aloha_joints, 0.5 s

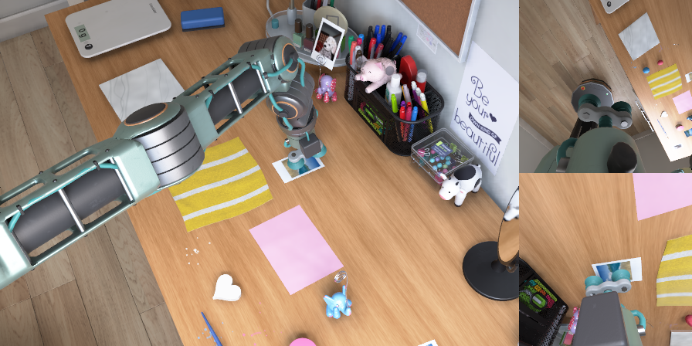R joints 89 35 61 31 65 -18 48, 654 -545 768, 12 -11 -99, -69 70 -16, 0. L joints 144 -15 39 67 42 -72 -1, 556 -32 1124, 0 0 -100, 0 -100 0, 40. Torso joints 605. Camera -65 -769 1707, 55 25 -79, 33 -94 -7
[2.519, -0.260, 0.677, 1.164, 0.730, -1.262, -0.013, 1.00, 1.550, 0.613, 1.060, 0.538, 1.141, -0.323, 0.833, 0.00, 0.605]

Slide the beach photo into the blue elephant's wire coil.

[2.518, -0.260, 0.675, 1.162, 0.729, -1.263, -0.013, 1.00, 1.511, 0.586, 1.042, 0.487, 1.106, -0.352, 0.835, 0.00, 0.605]
